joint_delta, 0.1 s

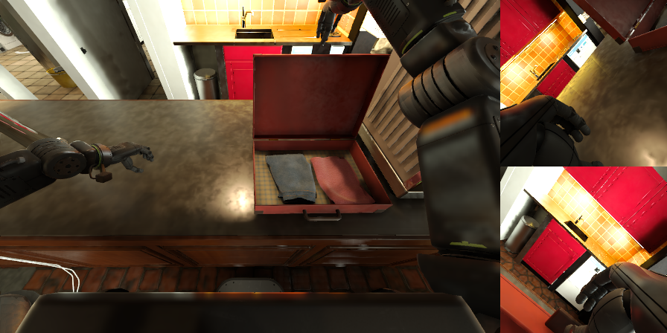R joints 106 20 -78 37 70 -64 18, 760 -218 395, 23 0 -97, 97 0 23, 26, tips 13 20 104, 18 58 105, 4 58 105, -11 59 102, -23 61 92. L joints 62 92 -75 120 77 -32 9, 468 343 133, 16 -7 -98, -90 41 -17, 32, tips 13 -17 105, 17 -62 105, 3 -62 105, -10 -62 102, -23 -64 92. Torso joints 853. Base. Head 0 52. Camera 129 2 556, 61 0 -79, 0 -100 0

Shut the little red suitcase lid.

R485513498528492509517501t500500500i500499500m500500500r500500500l500500500 L500500500500500500500499t500501500i500500500m500499500l500500500 B500500500
